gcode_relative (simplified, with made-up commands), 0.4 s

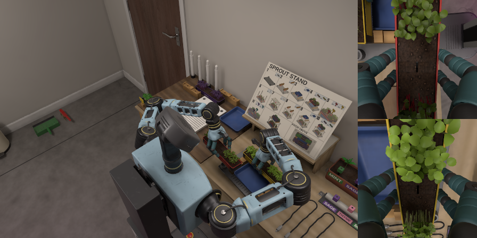R 505 -68 95, 0 1 -100, 100 -10 0, 52, tips 19 -33 131, 19 35 131, -19 35 131, -19 -34 131. L 381 98 168, -3 -36 -93, -100 9 0, 52, tips 19 34 130, 19 -34 131, -19 -35 131, -19 34 131. Base. Camera -227 -528 1254, 38 61 -70, 79 -61 -10

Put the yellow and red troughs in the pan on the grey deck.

T1 G91 G1 X0.3 Y0.9 Z0.3 A0.0 B0.0 C0.0 S37.1
T2 G91 G1 X0.0 Y0.0 Z0.0 A0.0 B0.0 C0.0 S37.1
